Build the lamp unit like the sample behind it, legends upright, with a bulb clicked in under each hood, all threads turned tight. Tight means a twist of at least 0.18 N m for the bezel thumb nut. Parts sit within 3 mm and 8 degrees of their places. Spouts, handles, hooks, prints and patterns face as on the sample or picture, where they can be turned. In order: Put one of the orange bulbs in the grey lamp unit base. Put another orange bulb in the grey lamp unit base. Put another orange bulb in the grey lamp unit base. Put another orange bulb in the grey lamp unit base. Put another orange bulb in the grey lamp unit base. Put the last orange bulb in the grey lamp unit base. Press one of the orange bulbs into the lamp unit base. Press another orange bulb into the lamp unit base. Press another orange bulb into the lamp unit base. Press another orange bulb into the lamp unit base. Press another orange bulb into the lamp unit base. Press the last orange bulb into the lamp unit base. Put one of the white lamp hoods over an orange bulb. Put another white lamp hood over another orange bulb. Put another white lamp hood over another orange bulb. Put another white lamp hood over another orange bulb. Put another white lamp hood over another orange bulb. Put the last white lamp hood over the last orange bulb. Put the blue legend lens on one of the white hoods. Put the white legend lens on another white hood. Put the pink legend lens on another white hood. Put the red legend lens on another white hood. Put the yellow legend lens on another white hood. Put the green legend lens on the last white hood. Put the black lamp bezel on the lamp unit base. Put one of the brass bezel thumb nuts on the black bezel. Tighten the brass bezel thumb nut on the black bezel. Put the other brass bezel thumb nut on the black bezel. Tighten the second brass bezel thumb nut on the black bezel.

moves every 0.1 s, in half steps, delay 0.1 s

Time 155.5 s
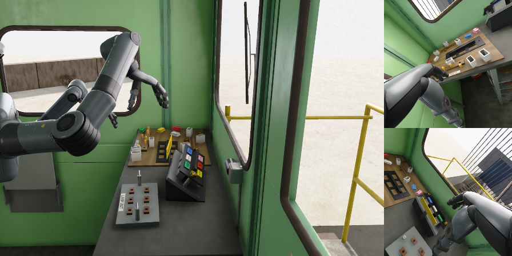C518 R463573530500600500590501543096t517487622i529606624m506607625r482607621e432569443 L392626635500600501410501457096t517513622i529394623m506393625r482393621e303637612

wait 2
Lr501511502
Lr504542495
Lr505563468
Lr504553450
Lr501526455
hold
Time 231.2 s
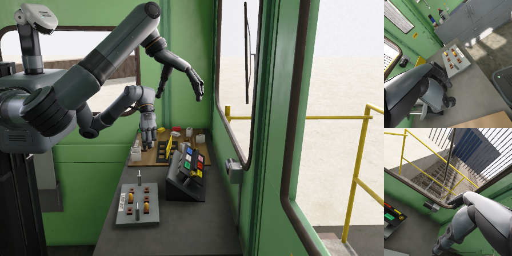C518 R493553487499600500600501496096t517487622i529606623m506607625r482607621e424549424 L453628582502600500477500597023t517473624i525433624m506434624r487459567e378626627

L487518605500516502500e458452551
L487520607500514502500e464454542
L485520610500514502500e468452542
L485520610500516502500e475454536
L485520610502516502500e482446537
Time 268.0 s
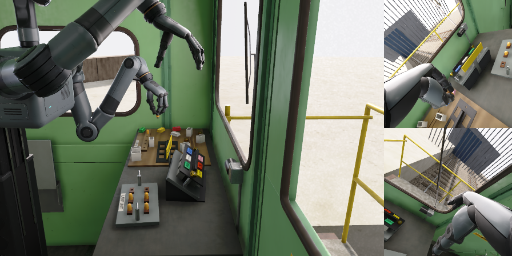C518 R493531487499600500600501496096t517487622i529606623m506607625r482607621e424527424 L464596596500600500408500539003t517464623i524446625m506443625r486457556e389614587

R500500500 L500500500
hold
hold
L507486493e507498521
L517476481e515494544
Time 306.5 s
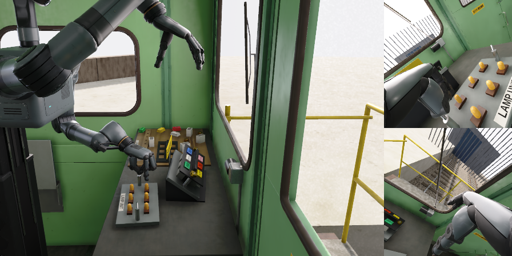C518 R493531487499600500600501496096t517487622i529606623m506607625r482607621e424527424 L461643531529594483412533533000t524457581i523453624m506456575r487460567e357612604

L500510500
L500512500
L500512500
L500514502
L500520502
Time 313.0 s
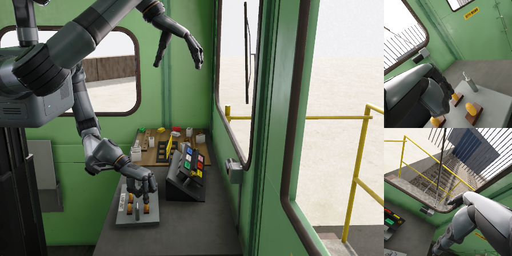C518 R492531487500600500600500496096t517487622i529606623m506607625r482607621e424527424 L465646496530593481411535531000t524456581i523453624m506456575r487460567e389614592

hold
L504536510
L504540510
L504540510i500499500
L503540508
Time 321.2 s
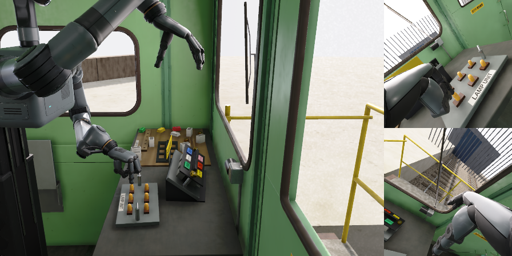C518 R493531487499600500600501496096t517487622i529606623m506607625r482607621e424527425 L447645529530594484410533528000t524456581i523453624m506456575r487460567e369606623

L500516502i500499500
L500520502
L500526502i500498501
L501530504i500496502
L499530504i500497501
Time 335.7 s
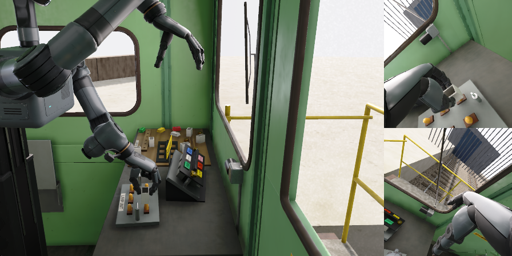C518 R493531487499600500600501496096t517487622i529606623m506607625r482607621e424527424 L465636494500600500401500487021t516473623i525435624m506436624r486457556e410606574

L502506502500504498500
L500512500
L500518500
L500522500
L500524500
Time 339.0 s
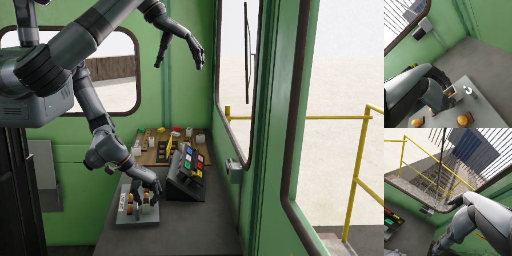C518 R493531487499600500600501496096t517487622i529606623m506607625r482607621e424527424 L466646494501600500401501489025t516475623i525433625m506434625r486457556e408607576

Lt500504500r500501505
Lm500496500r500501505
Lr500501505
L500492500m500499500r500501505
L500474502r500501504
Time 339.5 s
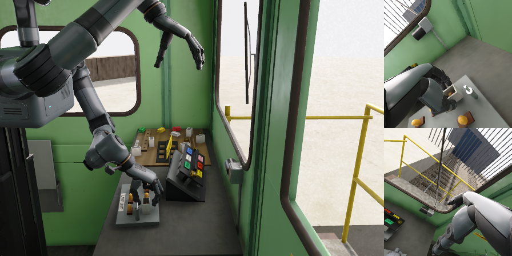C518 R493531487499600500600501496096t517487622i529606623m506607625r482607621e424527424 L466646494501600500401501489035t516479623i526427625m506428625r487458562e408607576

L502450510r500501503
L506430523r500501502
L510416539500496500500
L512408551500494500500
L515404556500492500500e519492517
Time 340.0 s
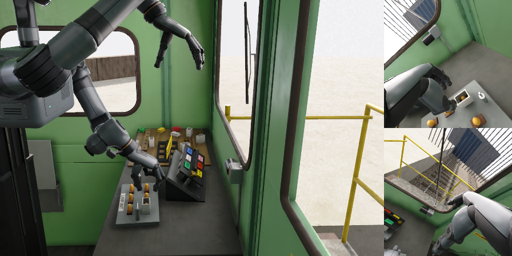C518 R493531487499600500600501496096t517487622i529606623m506607625r482607621e424527424 L467629500502600499401501488036t516480623i526427625m506427625r487460567e410607579

L516406560502490500500e525488514
L516408564502488502500
L517412566502488502500
L520424574500488500500e487506484
L525452591500488500500e466518493
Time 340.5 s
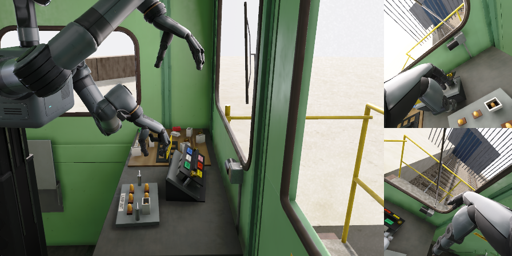C518 R493531487499600500600501496096t517487622i529606623m506607625r482607621e424527424 L472605517502600500402502478036t516480623i526427625m506427625r487460567e413606580

L525480605502488502500e471516519
L528494611502488500500e483510543
L530500611500488500500e486508551
L530500609500488500500e488504551
L528500609502486500500e488502549
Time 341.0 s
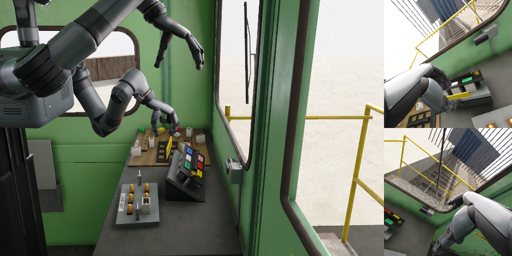C518 R493531487499600500600501496096t517487622i529606623m506607625r482607621e424527424 L478600542501600499405501469036t516480623i526427625m506427625r487460567e408608587

L528500609502486500500e487500547
L528502609500488500500e485500545
L528508609500488500500e485498543
L527516607502488500500e480498542
L527526605502488500500e478498540
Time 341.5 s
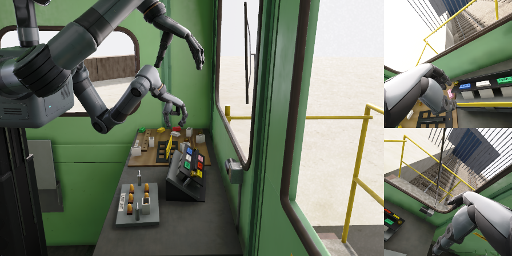C518 R493531487499600500600501496096t517487622i529606623m506607625r482607621e424527424 L487601575501600500410500457036t516480623i526427625m506427625r487460567e403609602

L525534603500488500500e476500538
L524540601500486500500e475500534
L526542601502486500500
L526544601500488500500
L526542601500488500500
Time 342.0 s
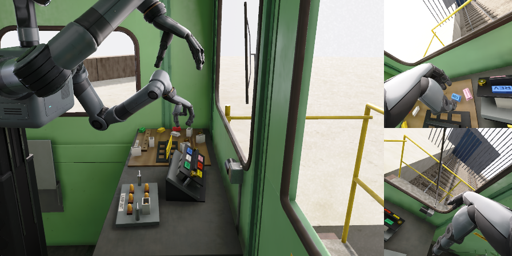C518 R493531487499600500600501496096t517487622i529606623m506607625r482607621e424527424 L494611602500600500415500447036t516480623i526427625m506427625r487460567e398608611

L524544601500488500500
L524544601502488498500
L526544599502488498500
L526542599502488500500
L526542601500488500500e512482526
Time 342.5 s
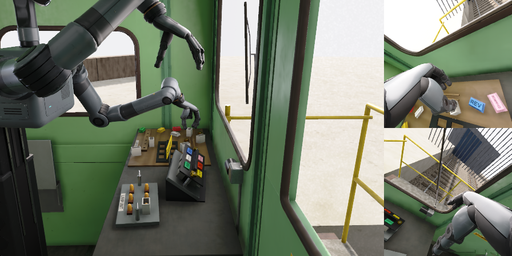C518 R493531487499600500600500496096t517487622i529606623m506607625r482607621e424527424 L501623630500600500422500438036t516480623i526427625m506427625r487460567e398606617

L526542601500488500500e516480526
L526542599500488500500e522480521
L526542597502488498500e527478518
L525540591502492498500
L521532578502494498500
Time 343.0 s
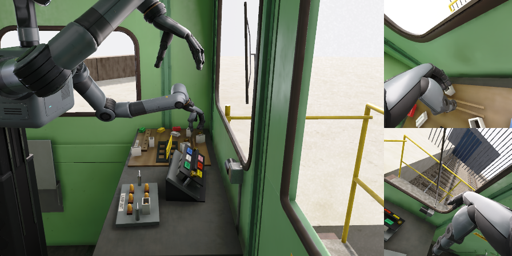C518 R493531487499600500600500496096t517487622i529606623m506607625r482607621e424527424 L507633654499600499428499430036t516480623i526427625m506427625r487460567e402601622

L515524558
L512516537
L507506517
hold
hold
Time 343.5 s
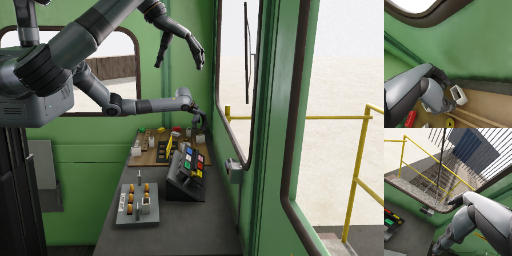C518 R493531487499600500600501496096t517487622i529606623m506607625r482607621e424527424 L511639668500600500430500429036t516480623i526427625m506427625r487460567e408596624

hold
hold
L506506499t500504500i500495500m500495500
L510512498t500510500i501490500m500490500
L510514496
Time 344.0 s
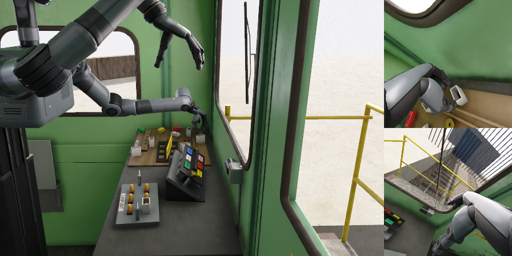C518 R493531487499600500600501496096t517487622i529606623m506607625r482607621e424527424 L512640668500600500430500429040t516481623i526425625m506425625r487460567e409596623

L506516497
L504516499
L502518502
L500518500
L498518500
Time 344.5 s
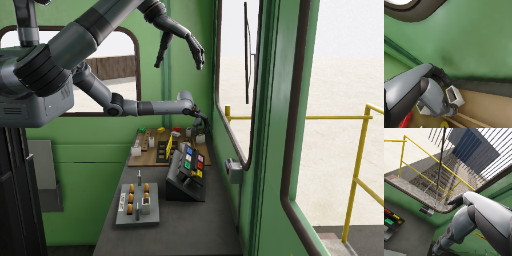C518 R493531487499600500600501496096t517487622i529606623m506607625r482607621e424527424 L513644668500600500430500429055t516489623i527417625m506417625r487460567e410596622

L500514500
L500512498
hold
hold
hold
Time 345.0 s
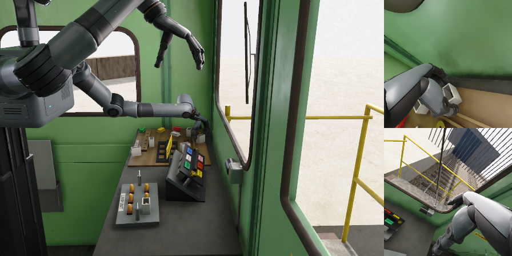C518 R493531487499600500600501496096t517487622i529606623m506607625r482607621e424527424 L513647668500600500430500429056t516490623i527417625m506417625r487460567e410596622

L500500500t501494500i500505500m500505500
hold
Li500505500m500505500
Lt500496500i500505500m500505500
Lt500496500i500505500m500505500
Li500505500m500505500
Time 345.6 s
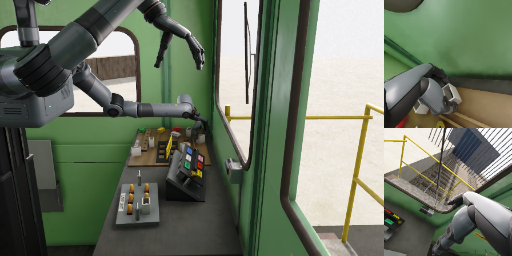C518 R493531487499600500600501496096t517487622i529606623m506607625r482607621e424527424 L513647668500600500430500429043t517483623i526424625m506424625r487460567e410596622

Lt500501500i500501500m500501500
Lt500494499i500502499m500502499r500500499
Lt501488498i500504499m500504498r500500497
Lt501483497i499507499m500507498
L497490496r500500497
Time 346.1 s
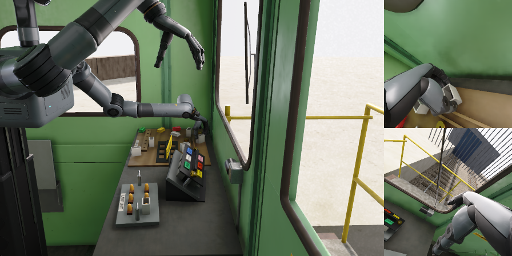C518 R493531487499600500600501496096t517487622i529606623m506607625r482607621e424527424 L513647668500600500430500429040t517482623i526426624m506425624r487460565e410596622

L496474488i499508499m500508498r500500497
L489460469502502500500r500500497
L479452443502506500500r500500497
L471450424500514500500r500500497
L468448412498522500500
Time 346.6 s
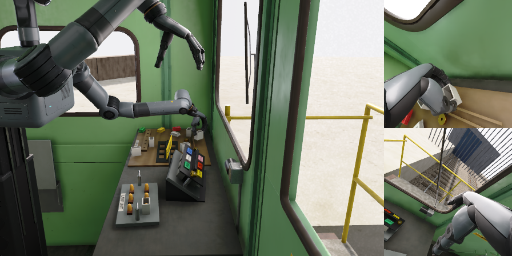C518 R493531487499600500600501496096t517487622i529606623m506607625r482607621e424527424 L510639659501600501428501431039t517482623i526426625m506426624r487460560e405599621

L467448406498530500500t502485498r500499498e454518503
L466450404500536502500
L467450406500540502500
L467450406498540500500r500499498
L468450404498540500500
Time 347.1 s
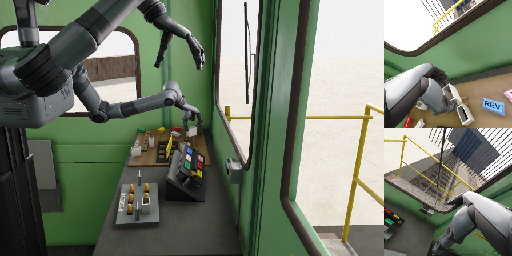C518 R493531487499600500600501496096t517487622i529606623m506607625r482607621e424527425 L500624632501600501409502458039t517482623i526426625m506426624r487459558e392605622

L468450404498542502500
L466450404498542502500
L466450404498540502500
L466450404500540502500
L467450406500540500500
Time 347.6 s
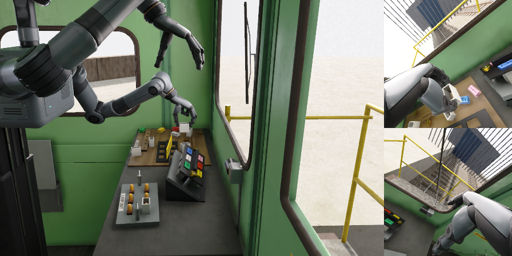C518 R493531487499600500600501496096t517487622i529606623m506607625r482607621e424527425 L491611606501600501400501494039t517482623i526426625m506426624r487458556e390605622

L466450404498540500500
L468450404498540500500
L468454402500540502500
L466460400500542502500
L465468398498540500500
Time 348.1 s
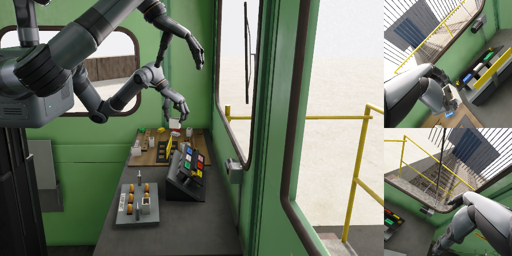C518 R493531487499600500600501496096t517487622i529606623m506607625r482607621e424527425 L482599581500600501405500530039t517482623i526426625m506426624r487458556e396604621

L465480396498540500500
L465492396498540500500
L463498395500540500500
L463504395500540500500
L465512396498538502500
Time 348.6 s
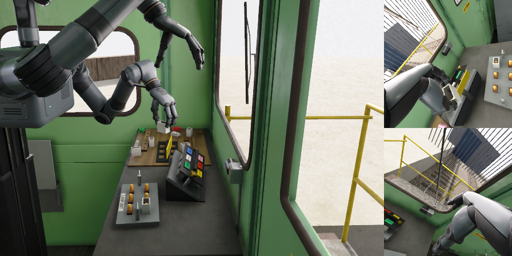C518 R493531487499600500600501496096t517487622i529606623m506607625r482607621e424527425 L473596555501600501420500559039t517482623i526426625m506426624r487458556e401604617

L465526398498538502500
L466538402498540500500
L467548406498540500500
L467556410498538500500
L470558412498538500500
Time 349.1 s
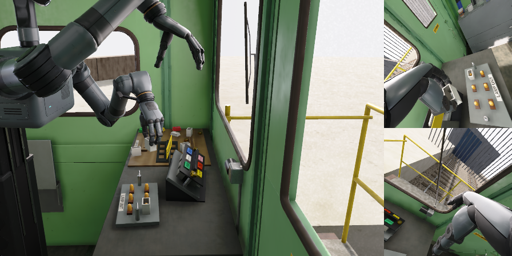C518 R493531487499600500600501496096t517487622i529606623m506607625r482607621e424527425 L463607526500600500449499586039t517482623i526426625m506426624r487458556e407605609

L470558412498538500500
L470560412500538500500
L470560412500536498500
L470560414498530498500
L473558419498522500500
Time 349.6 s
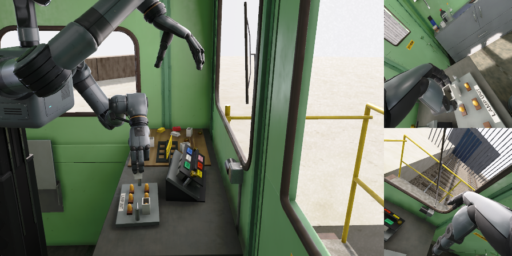C518 R493531487499600500600501496096t517487622i529606623m506607625r482607621e424527425 L456621505500600501477499597039t517482623i526426625m506426624r487458556e411605602

L477554435498514500500
L485548458t500485497r500499500e489508471
L493538479
L497524492
L500514500
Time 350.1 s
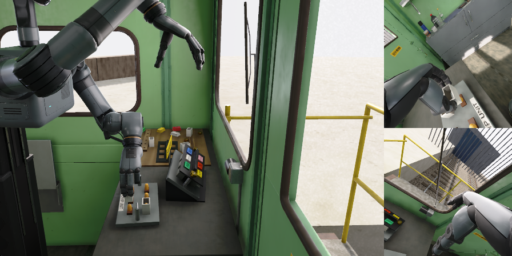C518 R493531487499600500600501496096t517487622i529606623m506607625r482607621e424527424 L451634492500600500486500599039t516481623i526426625m506426624r486457556e411607593

L502510502500500500500
hold
L500502500
hold
hold
hold
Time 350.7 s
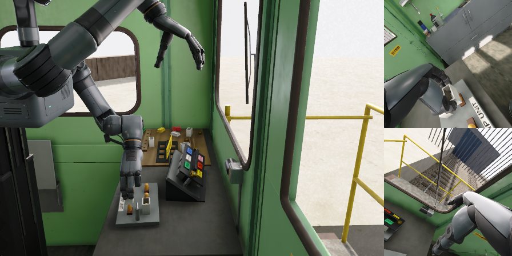C518 R493531487499600500600501496096t517487622i529606623m506607625r482607621e424527424 L451636492500600500486500599039t516481623i526426625m506426624r486457556e410607593

L500502500t502484497
L500504498
L500504498502498502500
L500506498
L500512500
L500518500
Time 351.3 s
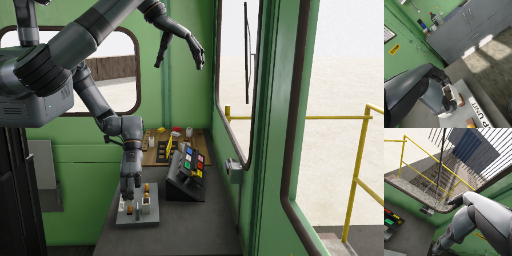C518 R493531487499600500600501496096t517487622i529606623m506607625r482607621e424527424 L451637492499600501485499599039t516481623i526426625m506426624r486457556e410607593

L500522500
L500522500
L500520500
L500514500
L500506500
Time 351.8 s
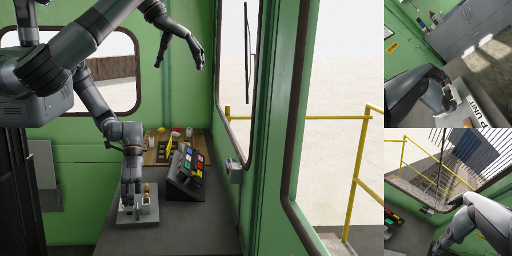C518 R493531487499600500600501496096t517487622i529606623m506607625r482607621e424527424 L451642492499600501485499599039t516481623i526426625m506426624r486457556e409607593

L500502500
hold
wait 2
L498502500
L498504500
L500506500
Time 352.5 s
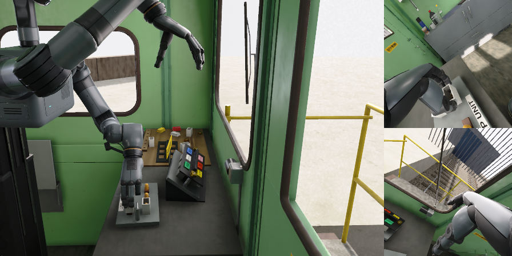C518 R493531487499600500600501496096t517487622i529606623m506607625r482607621e424527424 L451644492499600501485499599039t516481623i526426625m506426624r486457556e408608593

L500508500t503484498m500507499
L500508500
L500510500
L500510500
L498508500
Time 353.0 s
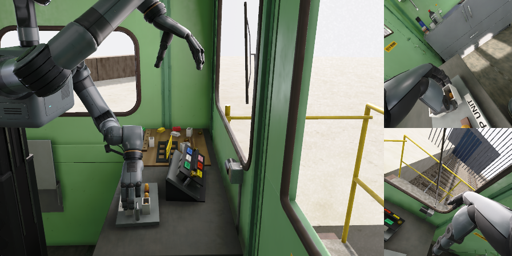C518 R493531487499600500600501496096t517487622i529606623m506607625r482607621e424527424 L451646492499600501485499599039t517481624i526426625m506426625r486457556e408608593

hold
hold
L500500500
hold
hold
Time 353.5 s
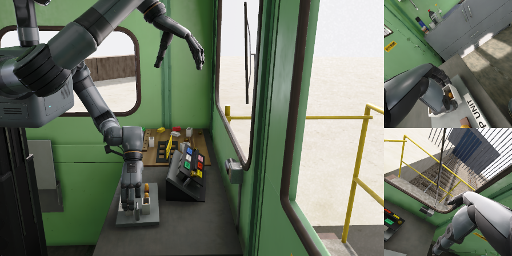C518 R493531487499600500600501496096t517487622i529606623m506607625r482607621e424527424 L451646492499600501485499599039t517481624i526426625m506426625r486457556e408608593

hold
Lt501484497
hold
Lt500491498i500505499m500504499
Lt500499500i500501500m500501500
Lt500501500i500499500m500499500
Lt500501500i500498500m500498500
Lt500502500i500497500m500497500
Li500497500m500497500
Lt500505500i501495500m500494500r500501503
Lr500502506
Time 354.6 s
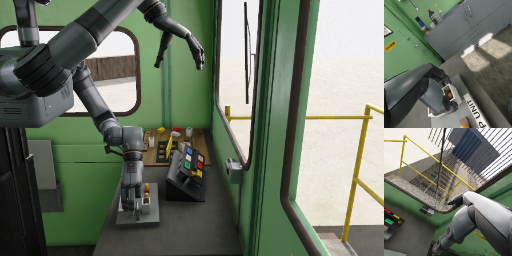C518 R493531487499600500600501496096t517487622i529606623m506607625r482607621e424527424 L451646492499600501485499599046t517485624i526422625m506422625r486457556e408608593

Lt500503500m500497500r500502507
Lr500502506
L500492500r500501505
L500474502r500500503
L500456512
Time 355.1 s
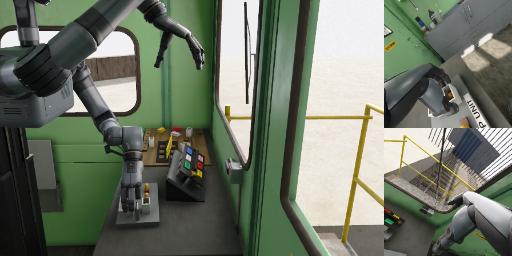C518 R493531487499600500600501496096t517487622i529606623m506607625r482607621e424527424 L451645492499600501485499599053t517488624i527419625m506418625r487460565e409608593

L501444532
L503446558500498500500
L503462585500496502500
L504478601500496502500
L501490607500496500500
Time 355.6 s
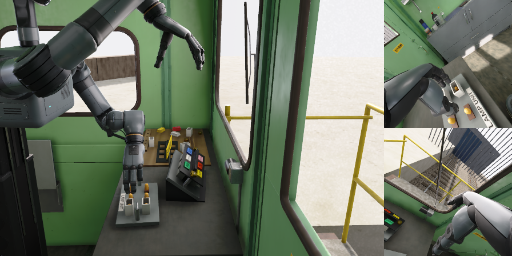C518 R493531487499600500600501496096t517487622i529606623m506607625r482607621e424527424 L452633506499600501483499599053t517488624i527419625m506418625r487460566e406606606

L499496608500496500500
L499498608500496502500e449484573
L499496606500496502500
L495498606502496500500
L493502606502496500500
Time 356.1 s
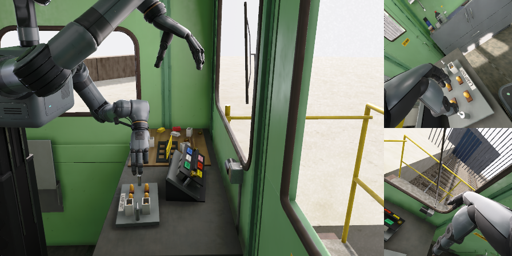C518 R493531487499600500600501496096t517487622i529606623m506607625r482607621e424527424 L452631532499600500480500598053t517488624i527419625m506418625r487460566e395603623

L493504606500494500500
L491506605e434462555
L489510605500496500500e433460547
L488512603500494502500e434458541
L486512604e435456535
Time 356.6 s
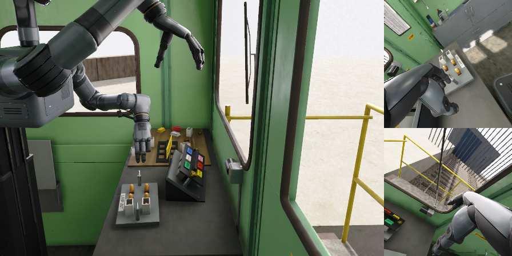C518 R493531487499600500600501496096t517487622i529606623m506607625r482607621e424527424 L450632561500600500476500597053t517488624i527419625m506418625r487460566e378592640

L484512604502496500500
L482512604502494500500
L480512604500494500500
L478514603500496500500
L476514603500496500500
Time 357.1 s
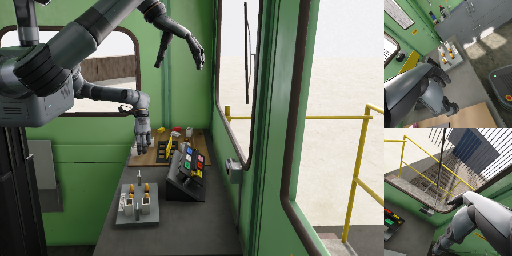C518 R493531487499600500600501496096t517487622i529606623m506607625r482607621e424527424 L445636592500600500471501596053t517488624i527419625m506418625r487460566e357579647

L476512603500496502500e453482497
L475510597500496502500e459486495
L476510589502496500500
L478510575
L483508555
